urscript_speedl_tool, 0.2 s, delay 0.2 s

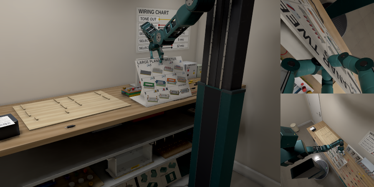R 136 252 1567, 26 89 -39, -47 -23 -85, 0, tips 0 -6 147, 9 5 148, -5 3 146. Base. Camera 503, 1 29 96, 100 -2 0

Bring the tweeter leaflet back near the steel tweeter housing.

speedl(in_tool([0.002, -0.001, 0.007, 0.00, 0.00, 0.00]), a=5)
rq_move(229)
set_thumb([0.000, -0.025, 0.015])
set_index([0.024, 0.014, 0.026])
set_middle([-0.027, 0.014, 0.025])
set_base([0.000, 0.000, 0.00])
